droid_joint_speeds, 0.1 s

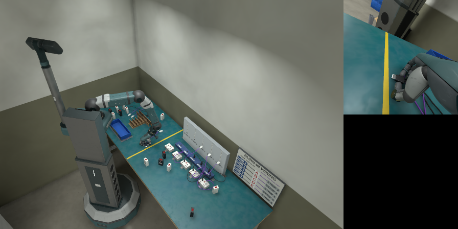R joints 65 79 84 54 -168, 193 -333 -5, -12 -4 -99, -28 96 0, 10, tips 17 26 106, 18 59 107, 6 43 74. Torso joints 819. Base. Camera -1210 -834 1617, 75 14 -65, 20 -98 1

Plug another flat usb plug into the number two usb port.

[0.00, 0.00, 0.00, 0.00, 0.00, 0.90, 0.000, 0.000, 0.000, -0.008, -0.012, 0.000, 0.000, 0.000, 0.000, 0.000, 0.000, 0.000, 0.00]
